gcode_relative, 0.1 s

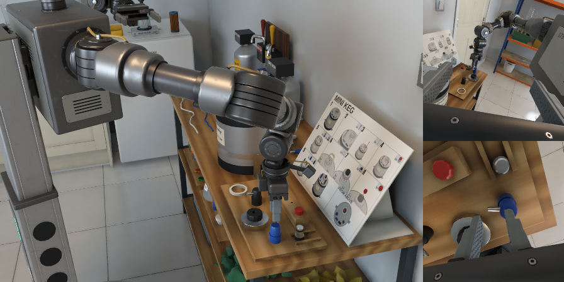R 416 -452 86, 0 0 -100, -49 -87 0, 32. L 376 229 487, -4 -99 -11, -100 3 7, 110. Camera -233 -1286 833, 44 78 -45, 86 -51 -5

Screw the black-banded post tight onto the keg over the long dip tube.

T1 G91 G1 X2.3 Y-2.8 Z0.9 A0.0 B0.0 C3.9 S32.0
